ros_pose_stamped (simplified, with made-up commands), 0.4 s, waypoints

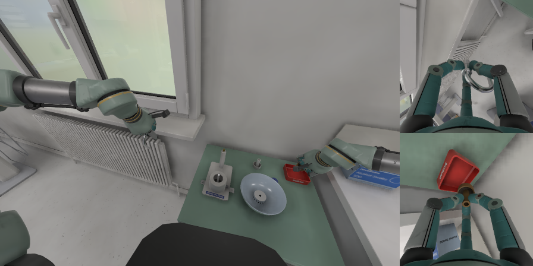R 582 -388 114, 52 -16 -84, 85 -2 53, 11, tips 0 -14 146, 11 6 147, -12 7 147. L 488 286 280, 53 8 -85, -48 -79 -38, 14, tips 0 15 147, 13 -7 146, -13 -7 146. Base. Camera 110 16 608, 77 15 -62, 19 -98 0
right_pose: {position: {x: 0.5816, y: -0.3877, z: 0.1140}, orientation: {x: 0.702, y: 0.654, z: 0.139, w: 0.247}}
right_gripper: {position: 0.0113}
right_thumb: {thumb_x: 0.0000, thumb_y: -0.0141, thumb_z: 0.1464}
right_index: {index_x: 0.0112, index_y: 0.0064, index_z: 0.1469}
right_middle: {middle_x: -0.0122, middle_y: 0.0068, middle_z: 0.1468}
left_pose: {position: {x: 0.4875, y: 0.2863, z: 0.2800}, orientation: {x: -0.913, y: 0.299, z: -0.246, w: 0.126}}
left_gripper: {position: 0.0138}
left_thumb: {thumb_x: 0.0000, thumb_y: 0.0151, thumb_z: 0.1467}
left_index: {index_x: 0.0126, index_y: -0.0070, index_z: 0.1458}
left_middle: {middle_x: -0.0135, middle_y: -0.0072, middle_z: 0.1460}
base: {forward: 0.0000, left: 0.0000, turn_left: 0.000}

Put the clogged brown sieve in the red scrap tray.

right_pose: {position: {x: 0.5806, y: -0.3873, z: 0.1082}, orientation: {x: 0.702, y: 0.654, z: 0.139, w: 0.247}}
right_gripper: {position: 0.0000}
right_thumb: {thumb_x: 0.0000, thumb_y: -0.0100, thumb_z: 0.1444}
right_index: {index_x: 0.0044, index_y: 0.0030, index_z: 0.1434}
right_middle: {middle_x: -0.0052, middle_y: 0.0038, middle_z: 0.1428}
left_pose: {position: {x: 0.4873, y: 0.2862, z: 0.2802}, orientation: {x: -0.913, y: 0.299, z: -0.246, w: 0.125}}
left_gripper: {position: 0.0000}
left_thumb: {thumb_x: -0.0020, thumb_y: -0.0061, thumb_z: 0.1354}
left_index: {index_x: -0.0045, index_y: 0.0058, index_z: 0.1348}
left_middle: {middle_x: 0.0075, middle_y: 0.0089, middle_z: 0.1309}
base: {forward: -0.0001, left: 0.0001, turn_left: 0.000}
